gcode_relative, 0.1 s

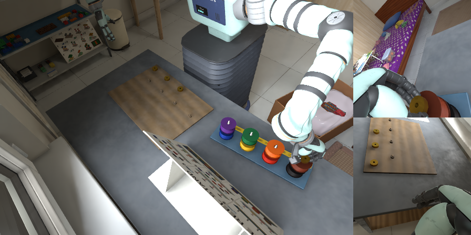R 423 -366 901, -45 -3 -89, 64 69 -34, 81, tips 13 -10 103, 18 89 104, 3 90 105. L 401 641 848, 0 0 -100, 73 -68 0, 21, tips 13 -23 104, 20 -56 105, 6 -55 104. Base. Camera 873 618 1500, -38 -47 -80, -72 70 -7

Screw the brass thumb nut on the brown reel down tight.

T2 G91 G1 X-0.3 Y0.2 Z-0.3 A0.1 B-0.1 C-11.1 S5.4
